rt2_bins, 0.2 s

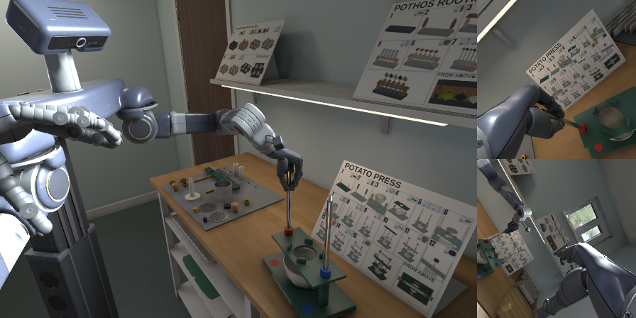R 322 -361 539, 67 23 -71, 36 73 58, 96, tips 15 -12 123, 21 106 124, 4 106 125, -13 107 122, -28 104 102. L 550 148 282, 1 -1 -100, -82 -58 0, 3, tips 16 -37 124, 23 -51 125, 7 -59 127, -10 -40 65, -21 -39 59. Base. Camera 568 -629 675, -19 91 -37, 98 18 -6

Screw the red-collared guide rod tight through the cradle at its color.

0 128 128 128 128 128 128 0 128 128 128 128 128 128 128 128 128 128 128 128 128 128 128 128 128 128 127 129 55 255 129 122 125 127 132 126 128 132 126 128 128 127 129 128 127 128 128 128
